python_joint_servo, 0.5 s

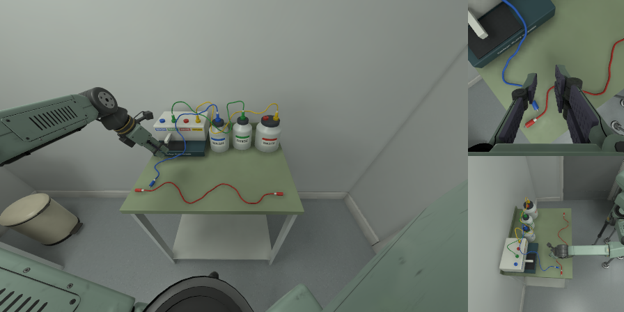R joints -55 122 99 92 40 62 41, 791 -25 168, 16 -40 -90, -92 -39 1, 26. Torso joints 619. Base. Head -30 41. Camera 229 -42 556, 65 -38 -66, -50 -87 0
arm.servo_j([-0.965, 2.136, 1.731, 1.600, 0.706, 1.077, 0.718])
arm.gripper.move(0.026)
torso.move(0.619)
base.move(0.000, 0.000, 0.000)
head.move(-0.523, 0.720)

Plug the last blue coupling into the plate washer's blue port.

arm.servo_j([-0.808, 2.029, 1.781, 1.466, 1.068, 1.370, 0.211])
